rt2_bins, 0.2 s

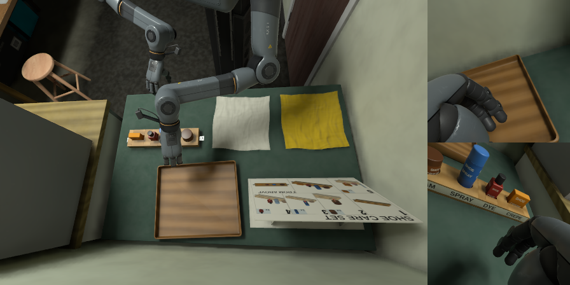R 371 -88 75, 1 2 -100, 100 -1 1, 64, tips 16 6 124, 27 87 125, 6 87 124, -16 87 121. L 637 136 137, 17 -27 -95, -74 -67 6, 36, tips 17 -20 124, 26 -73 125, 6 -73 125, -15 -73 121. Base. Camera 682 452 827, -22 -25 -94, -48 87 -12

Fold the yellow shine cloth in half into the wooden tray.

0 128 128 128 128 128 128 84 128 128 128 128 128 128 128 128 128 128 128 128 128 128 128 128 128 128 158 128 128 128 128 128 128 128 128 128 128 128 128 129 128 147
